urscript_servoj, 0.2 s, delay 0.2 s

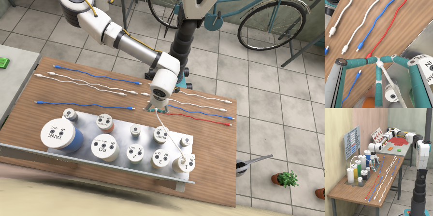R joints 93 56 -106 117 89 -78 71, 497 -246 111, -9 2 -100, 98 -18 -9, 9, tips 0 -11 198, 9 5 198, -11 6 199. Torso joints 368. Base. Camera 808 -358 909, -36 17 -92, 13 98 13
servoj([1.6220, 0.9769, -1.8432, 2.0431, 1.5493, -1.3666, 1.2391])
rq_move(242)
set_thumb([0.000, -0.011, 0.198])
set_index([0.009, 0.005, 0.198])
set_middle([-0.011, 0.006, 0.199])
set_torso([0.368])
set_base([0.000, 0.000, 0.0000])

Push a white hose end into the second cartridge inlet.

servoj([1.7458, 1.0690, -1.8193, 2.0629, 1.4046, -1.3326, 1.1281])
rq_move(245)
set_thumb([0.000, 0.002, 0.193])
set_index([-0.013, -0.004, 0.188])
set_middle([0.012, -0.007, 0.189])
set_torso([0.366])
